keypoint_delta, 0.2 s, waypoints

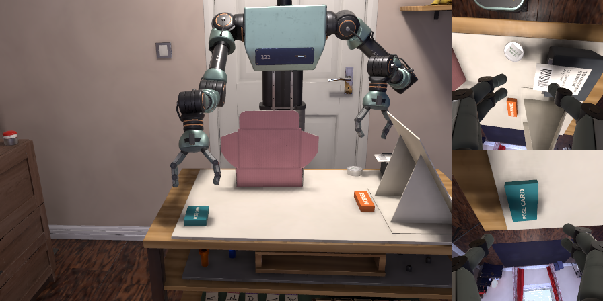R -103 466 1125, 3 90 -44, 100 -5 -5, 101, tips 0 -59 146, 12 58 146, -12 58 146. L 500 429 1422, -11 97 -20, 99 9 -10, 59, tips 0 39 145, 12 -38 146, -12 -38 146. Base. Camera 592, -1 32 95, 100 3 0

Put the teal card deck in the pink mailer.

R497530494497503502506501502t500500500i500500500m500500500 L501500498495501502504501500t500500500i500500500m500500500 B499499500
